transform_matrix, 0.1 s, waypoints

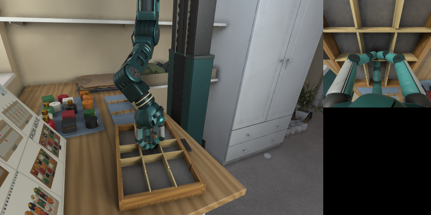R 192 271 791, -1 -5 -100, 76 -65 3, 2, tips 0 -8 151, 6 4 151, -11 6 152. Base. Camera 382 768 1179, -39 -82 -42, -91 42 3
matrix: 0.646 0.763 -0.006 0.192 0.762 -0.646 -0.050 0.271 -0.042 0.027 -0.999 0.791; gripper: 0.002; thumb: 0.000 -0.008 0.151; index: 0.006 0.004 0.151; middle: -0.011 0.006 0.152
base: 0.000 0.000 0.000

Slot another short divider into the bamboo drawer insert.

matrix: 0.648 0.762 -0.020 0.192 0.761 -0.648 -0.045 0.271 -0.047 0.014 -0.999 0.791; gripper: 0.020; thumb: 0.000 -0.019 0.153; index: 0.016 0.010 0.153; middle: -0.017 0.009 0.152
base: 0.001 0.000 0.001
